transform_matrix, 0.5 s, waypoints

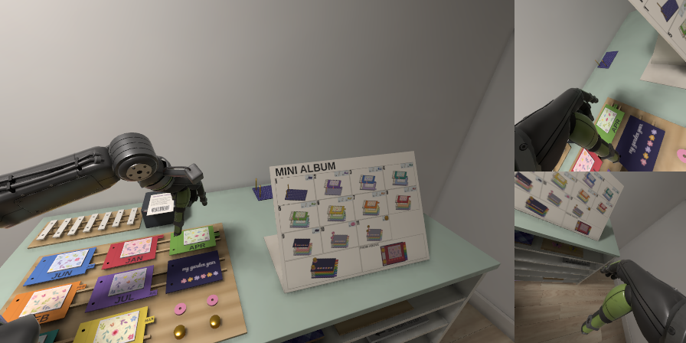R 412 -257 960, -1 0 -100, 94 34 -1, 96, tips 15 -12 123, 21 106 124, 4 106 125, -13 107 122, -28 104 102. L 381 428 954, 0 -1 -100, -96 -27 0, 72, tips 15 12 123, 16 -105 124, 6 -43 74, -10 -40 67, -21 -39 59. Base. Head 33 27. Camera 100 51 1301, 74 49 -46, 55 -83 0
right matrix: -0.344 0.939 -0.006 0.412 0.939 0.344 0.001 -0.257 0.003 -0.006 -1.000 0.960; gripper: 0.096; thumb: 0.015 -0.012 0.123; index: 0.021 0.106 0.124; middle: 0.004 0.106 0.125; ring: -0.013 0.107 0.122; little: -0.028 0.104 0.102
left matrix: 0.269 -0.963 -0.002 0.381 -0.963 -0.269 -0.012 0.428 0.011 0.005 -1.000 0.954; gripper: 0.072; thumb: 0.015 0.012 0.123; index: 0.016 -0.105 0.124; middle: 0.006 -0.043 0.074; ring: -0.010 -0.040 0.067; little: -0.021 -0.039 0.059
base: 0.000 0.000 0.000
head: 0.583 0.473

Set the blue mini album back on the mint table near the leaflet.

right matrix: -0.344 0.939 0.003 0.411 0.939 0.344 -0.001 -0.256 -0.002 0.003 -1.000 0.961
left matrix: 0.269 -0.963 0.002 0.380 -0.963 -0.269 -0.012 0.429 0.012 0.001 -1.000 0.954; gripper: 0.071; index: 0.016 -0.106 0.124; middle: 0.006 -0.043 0.075; ring: -0.010 -0.040 0.066
base: 0.044 -0.003 -0.098
